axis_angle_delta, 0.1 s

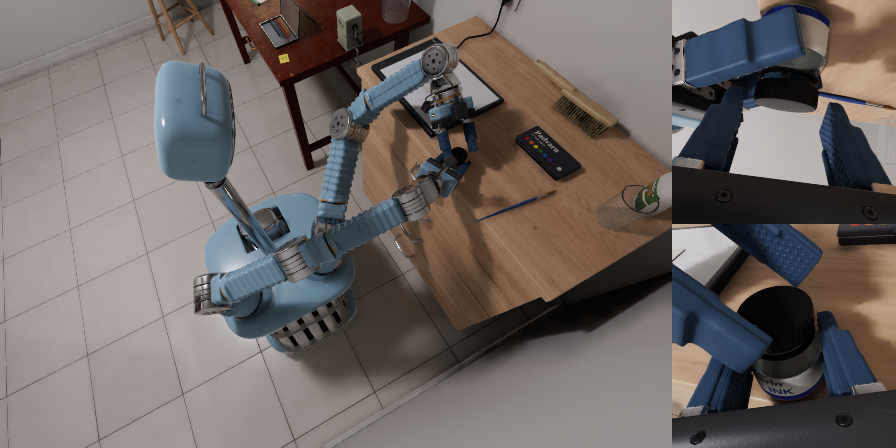R 129 580 30, -33 90 -29, 94 34 0, 50. L 130 578 75, 76 -10 -64, 12 99 0, 59. Camera 458 109 745, -41 13 -90, 46 88 -8

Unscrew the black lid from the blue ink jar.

right position: 0.0 0.0 -0.1; rotation: -0.97 -0.23 0.02 0.1; gripper: 4.0
left position: 0.0 0.0 0.0; rotation: -0.02 0.00 -1.00 4.2; gripper: 1.9
